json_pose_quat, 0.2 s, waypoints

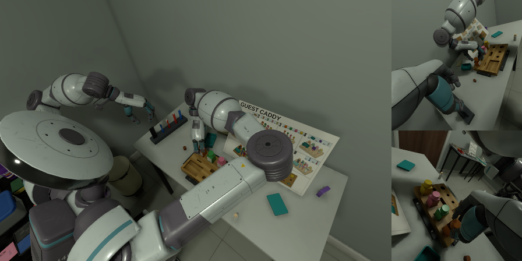R 591 -60 909, 0 1 -100, -87 -49 0, 30, tips 22 33 153, 33 83 155, 9 84 154. L 482 204 1053, 0 -1 -100, -81 58 0, 38, tips 22 -29 153, 33 -87 155, 9 -87 155. Camera 221 -454 1634, 45 50 -74, 63 -76 -13
{"right": {"position": [0.591, -0.060, 0.909], "rotation": [0.002, -0.864, 0.504, 0.002], "gripper": 0.030, "thumb": [0.022, 0.033, 0.153], "index": [0.033, 0.083, 0.155], "middle": [0.009, 0.084, 0.154]}, "left": {"position": [0.482, 0.204, 1.053], "rotation": [0.000, 0.456, -0.890, 0.003], "gripper": 0.038, "thumb": [0.022, -0.029, 0.153], "index": [0.033, -0.087, 0.155], "middle": [0.009, -0.087, 0.155]}}

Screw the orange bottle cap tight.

{"right": {"position": [0.592, -0.060, 0.906], "gripper": 0.019, "thumb": [0.022, 0.038, 0.153], "index": [0.033, 0.077, 0.155], "middle": [0.009, 0.078, 0.154]}, "left": {"middle": [0.009, -0.088, 0.155]}}
